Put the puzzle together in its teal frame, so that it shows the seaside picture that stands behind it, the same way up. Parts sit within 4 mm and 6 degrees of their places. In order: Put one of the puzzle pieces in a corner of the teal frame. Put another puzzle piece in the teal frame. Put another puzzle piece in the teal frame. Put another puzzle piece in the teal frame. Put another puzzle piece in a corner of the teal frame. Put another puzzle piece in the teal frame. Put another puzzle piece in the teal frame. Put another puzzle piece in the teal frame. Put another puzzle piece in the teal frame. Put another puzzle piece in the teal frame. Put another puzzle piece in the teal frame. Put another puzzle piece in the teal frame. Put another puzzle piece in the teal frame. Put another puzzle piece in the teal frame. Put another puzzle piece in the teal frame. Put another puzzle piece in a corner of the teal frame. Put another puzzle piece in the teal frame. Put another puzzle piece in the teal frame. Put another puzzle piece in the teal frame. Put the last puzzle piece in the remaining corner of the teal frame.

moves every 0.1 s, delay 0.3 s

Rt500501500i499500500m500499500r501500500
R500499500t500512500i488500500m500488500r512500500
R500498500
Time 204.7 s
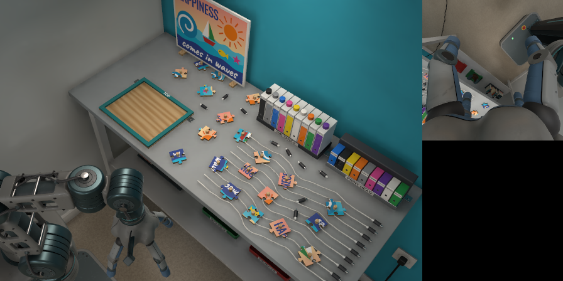C552 R457761366500600500430500571160t500407658i593500658m500593658r407500658e385701366

R500498500t500511499i489500499m500489499r511500499
Rt500510499i490500499m500490499r510500499
Rt500511500i489500500m500489500r511500500
Rt500513500i488500500m500488500r512500500
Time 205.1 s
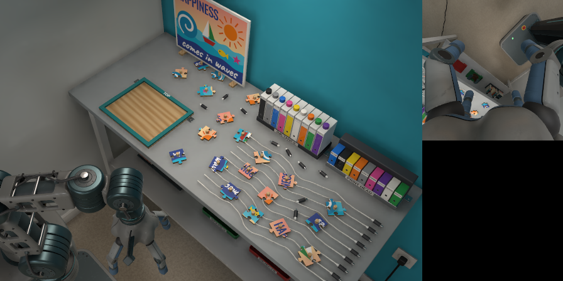C552 R457760366500600500430500571146t500418658i583500658m500583658r417500658e385701366

Rt500513500i488500500m500488500r512500500
R500499500t500512500i488500500m500488500r512500500
R500495500t500512500i488500500m500488500r512500500e500495500
R500487500t500512500i488500500m500488500r512500500e500487500
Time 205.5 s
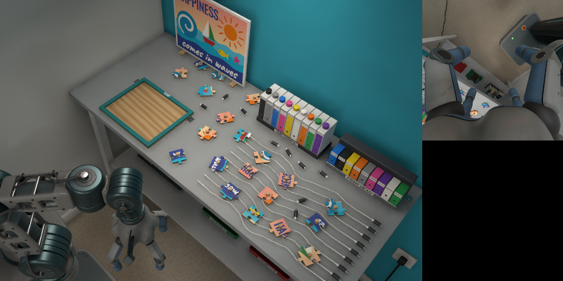C552 R457760366500600500430500571120t500432657i570500658m500570658r430500658e385701366

R500480500t500512500i488500500m500488500r512500500e500480500
R500477500t500512500i488500500m500488500r512500500e500478500
R500478500t500512500i488500500m500488500r512500500e500478500
R500483500t500512500i488500500m500488500r512500500e500481500
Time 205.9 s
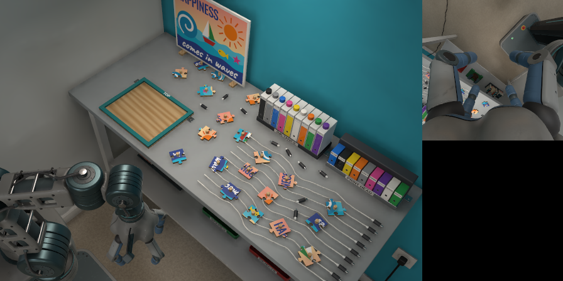C552 R457756366500600500430500571091t500447657i557500658m500557658r443500658e385699366

R500491500t500512500i488500500m500488500r512500500e500489500
Rt500512500i487500500m500487500r513500500
Rt500512500i487500500m500487500r513500500
Rt500505500i487500500m500487500r513500500
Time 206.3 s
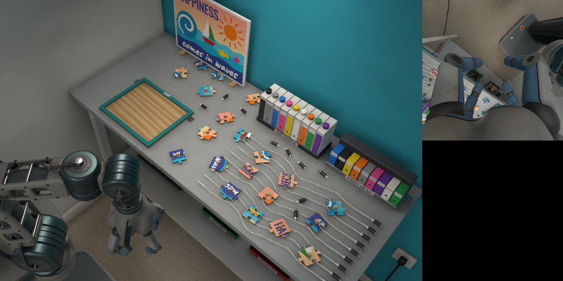C552 R457748366500600500430500571062t500462657i543500658m500543658r457500658e385690366

Rt500504500i494500500m500494500r506500500
Rt500501500
Rt500506499i495500498m500495498r505500498 B501500497
Rt500501500i497500500m500497500r503500500 B506500487
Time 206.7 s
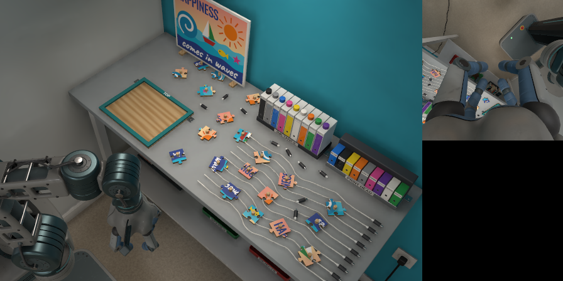C552 R457748366500600500430500571036t500473658i528500658m500528658r472500658e385689366

Rt500503499i494500498m500494498r506500498 B513500471
Rt500498501i500500501m500500501r500500501 B520499455
Rt500499500 B525499443
R500500499i502500501m500502501r498500501 B529498436
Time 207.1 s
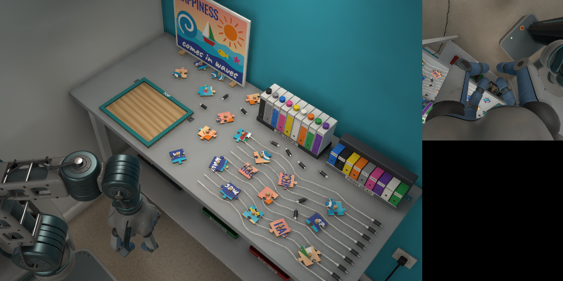C552 R457748365500600500432500573029t500477657i524500657m500524657r476500657e385689367

B532498432
B533498430
B531498433
B528498439
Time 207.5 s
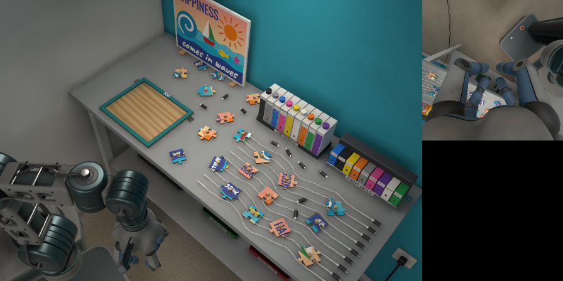C552 R461748354500600500446500584030t500476657i524500658m500524658r476500658e390689369

B524499449
B518499463
B511499477
R499500500 B505500492
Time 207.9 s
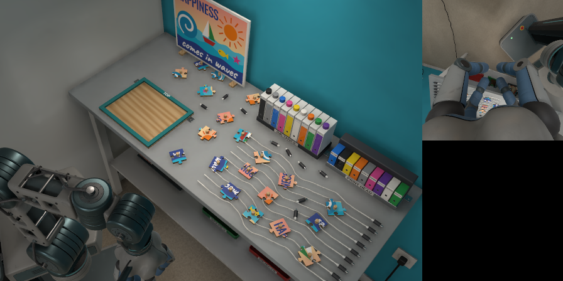C552 R464748342500600500463500593030t500476657i525500658m500525658r475500658e397689370

R500500501 B506500507
B513500521
R502500502 B523500536
B532501548
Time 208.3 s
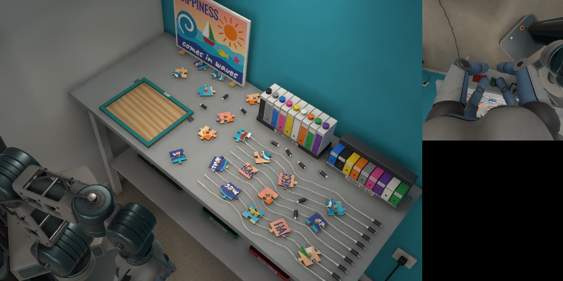C552 R464748338500600500469500595030t500476657i525500658m500525658r475500658e400689370

B539502559
B544503566
R501500501 B548503571
B551503574
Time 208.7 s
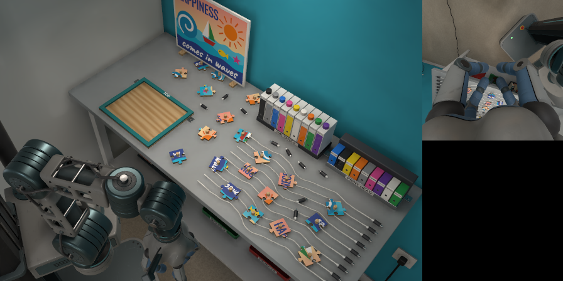C552 R481748352500600500458500591030t500476657i525500658m500525658r475500658e411689376

B551504575
R500500501 B550504574
B547503567
B542503558
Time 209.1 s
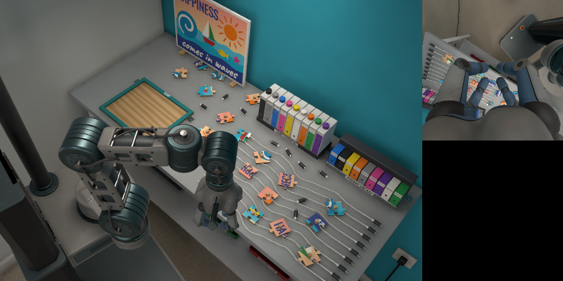C552 R509748384500600500440500580030t500476657i525500658m500525658r475500658e434689391

B535502551
B527502540
B519501526
R499499498 B510501512
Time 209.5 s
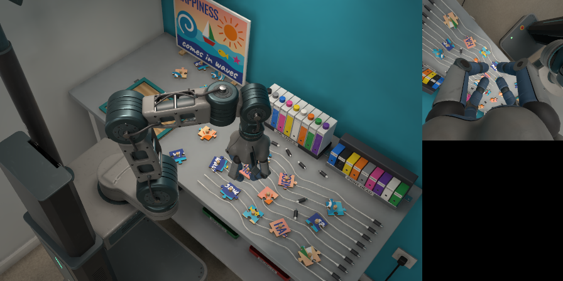C552 R527748418500600500425500566030t500476657i525500658m500525658r475500658e454689411

hold
hold
R500500499
hold
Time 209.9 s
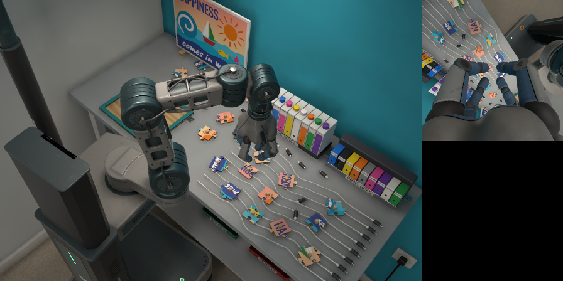C552 R532748431500600500421500561030t500476657i525500658m500525658r475500658e461689420

hold
B500500500
R501501500
R504503500500502500500
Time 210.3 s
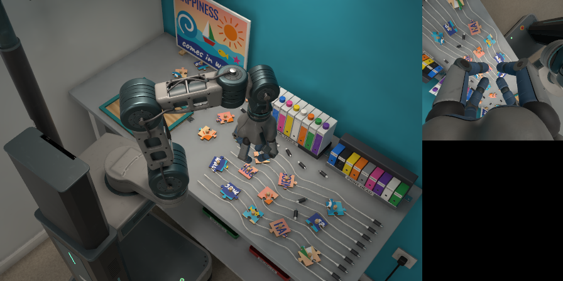C552 R532748430500600500421500561030t500476657i525500658m500525658r475500658e460689420

R510508500500506500500e510498496
R516514501500510500500e516497493
R521520501500514500500e521498492
R524527503500517500500e525500493
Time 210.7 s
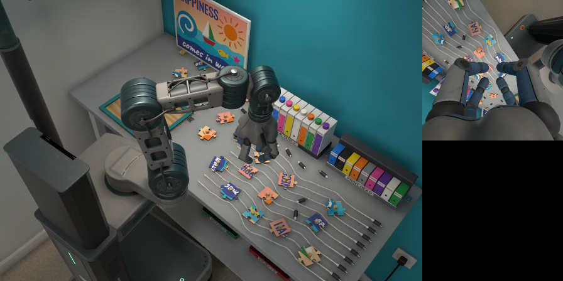C552 R533749430500600500422500563030t500476657i525500658m500525658r475500658e461689420

R525534505500520499500e528502494
R524541506500522499500e529505495
R521548509500523499500e529510497
R517552511501524499500e527515500
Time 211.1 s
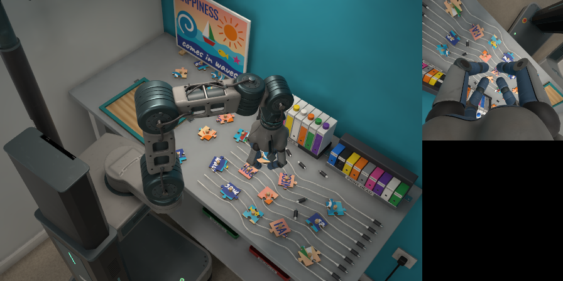C552 R542759431499600500437500578030t500476657i525500658m500525658r475500658e470688417

R512554513501524499500e523518502
R507554514501522499500e520520504
R502552513500520499500e515521506
R499547512500517499500e510520506
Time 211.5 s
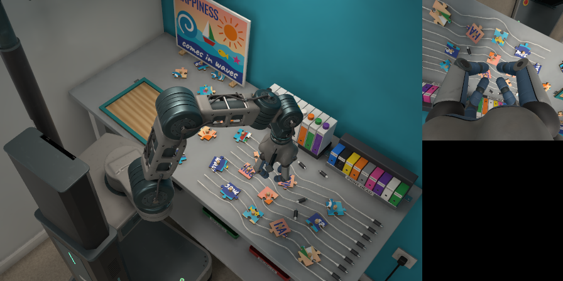C552 R550779434499600500467500594030t500476657i525500658m500525658r475500658e483692417

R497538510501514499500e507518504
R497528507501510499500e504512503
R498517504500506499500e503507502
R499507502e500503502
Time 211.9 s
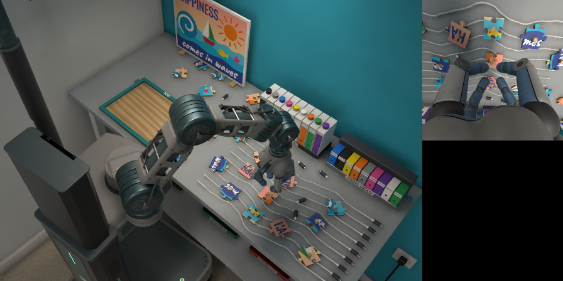C552 R551800440499600499494501600030t500476657i525500658m500525658r475500658e490701419

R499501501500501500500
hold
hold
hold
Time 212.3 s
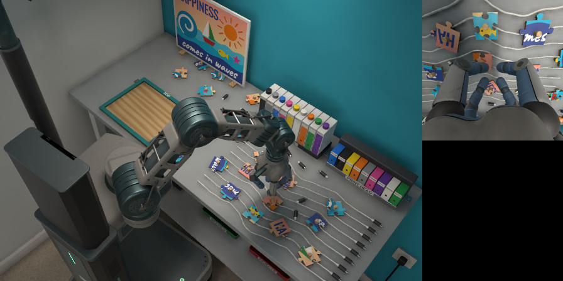C552 R550806441500600500501500600030t500476657i525500658m500525658r475500658e491705420

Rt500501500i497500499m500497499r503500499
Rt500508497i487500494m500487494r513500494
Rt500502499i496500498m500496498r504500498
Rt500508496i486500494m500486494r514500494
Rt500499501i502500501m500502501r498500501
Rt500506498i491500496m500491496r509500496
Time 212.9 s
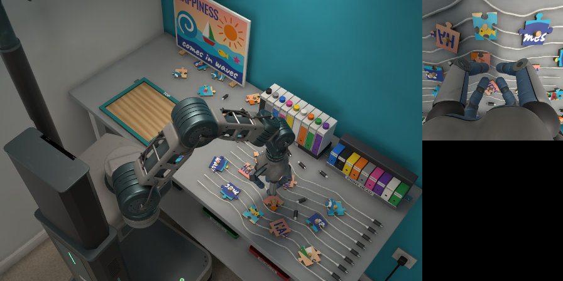C552 R550806441500600500502500600025t500478657i521500656m500521656r479500656e491705420

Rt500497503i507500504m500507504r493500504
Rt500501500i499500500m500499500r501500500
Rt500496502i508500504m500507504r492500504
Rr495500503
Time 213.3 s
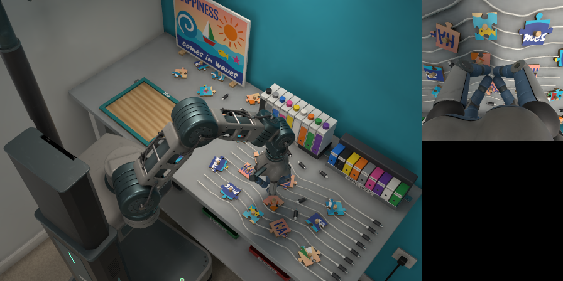C552 R550806441500600500502500600011t500483655i513500653m500513653r487500653e491705420

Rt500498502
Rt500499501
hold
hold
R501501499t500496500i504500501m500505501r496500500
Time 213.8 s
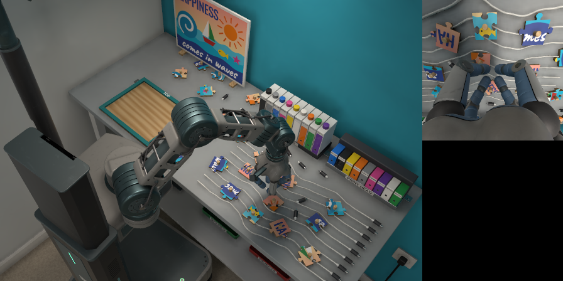C552 R550806441500600500502500600021t500480657i520500657m500519657r480500658e491705420

R502502497
R502502496m500504500
R503502496500501500500i502500500
R503503496
R503503496500501500500
R503503495
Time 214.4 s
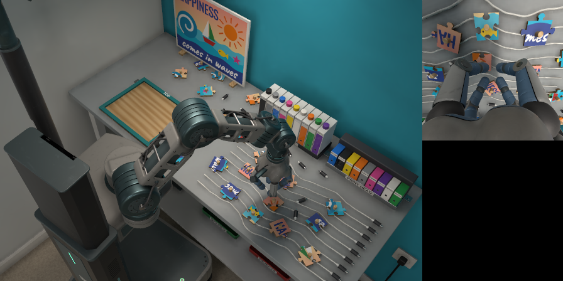C552 R551807440500600500502500600029t500476657i524500658m500524658r476500658e492705420

R503502495500501500500
R503503496
R503503496500501500500
R503503496
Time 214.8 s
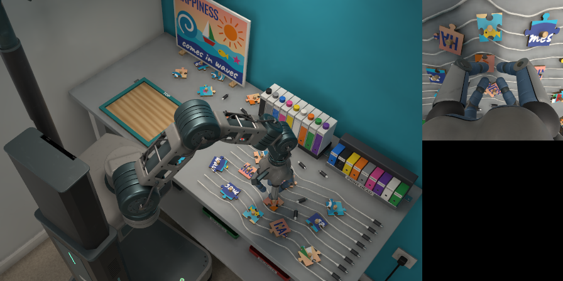C552 R552808438500600500503500600030t500476657i525500658m500524657r476500658e493706419

R503502496501502500500
R503502496
R503503495
R502504497
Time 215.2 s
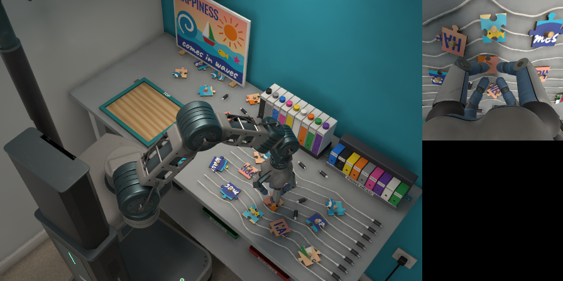C552 R553809437500600500504500600030t500476657i525500658m500524657r476500658e494707419

R501505499
R500505500
R499506500
R500506500
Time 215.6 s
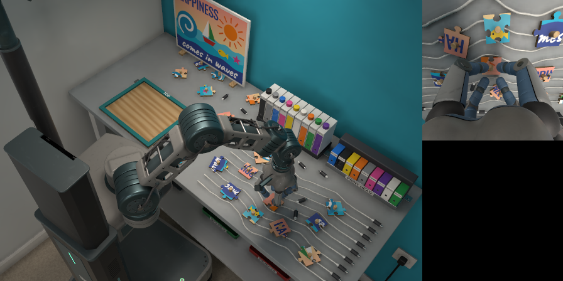C552 R554810435500600501506499600030t500476657i525500658m500524657r476500658e495707418

R500506500
R500505500
R500506500
R500506500
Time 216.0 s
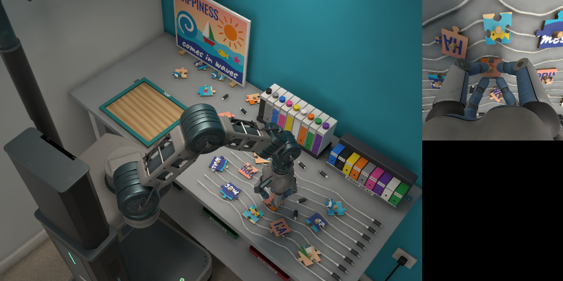C552 R554813435500600501506499600030t500476657i525500658m500524657r476500658e496708418

R500506500
R500505500
R500505500
R500506500
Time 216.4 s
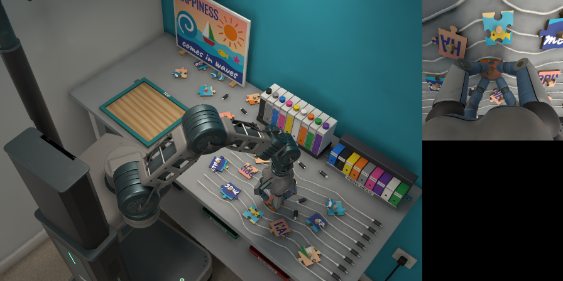C552 R554815435500600501506499600030t500476657i525500658m500524657r476500658e497709418

R500500500
hold
hold
hold
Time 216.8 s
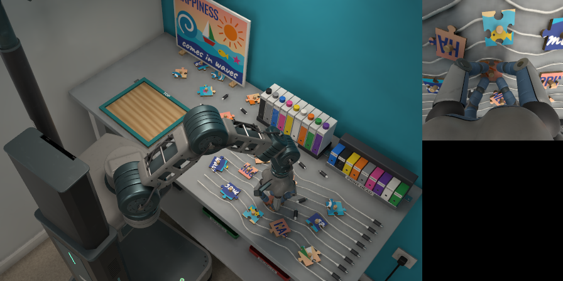C552 R555817435500600501506499600029t500476657i525500657m500524657r476500657e498710419

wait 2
Rt500501500i499500500m500499500r501500500
Rt500505500i495500500m500496500r505500500
hold
Rt500505500i495500500m500496500r505500500
Rt500505500i495500500m500495500r505500500
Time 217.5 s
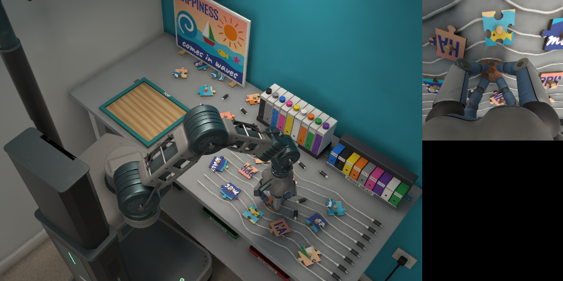C552 R555817435500600501506499600029t500476657i524500657m500524657r476500657e498710419

Rt500505500i495500500r505500500
Rt500505500i495500500m500495500r505500500
Rt500505500i495500500m500495500r505500500
Rt500505500i495500500m500495500r505500500
